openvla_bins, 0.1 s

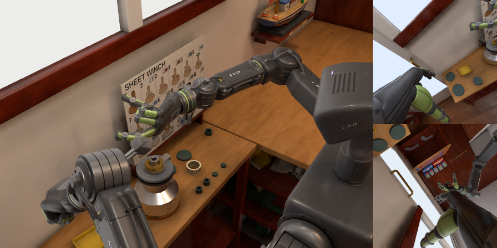R -150 -18 940, -98 -14 -17, -1 78 -63, 96, tips 15 -12 123, 24 105 124, 6 106 125, -10 40 66, -21 39 60. L -191 181 730, 1 79 61, 81 35 -47, 96, tips 15 12 123, 24 -105 124, 6 -106 125, -10 -41 66, -21 -39 60. Base. Camera 979, 0 -79 -61

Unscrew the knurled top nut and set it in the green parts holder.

123 125 146 84 160 120 255 128 128 128 128 128 128 128 128 128 128 128 128 128 128 128 128 128 128 128 128 128 255 128 128 128 128 128 128 128 128 128 128 128 128 128 128 128 128 128 128
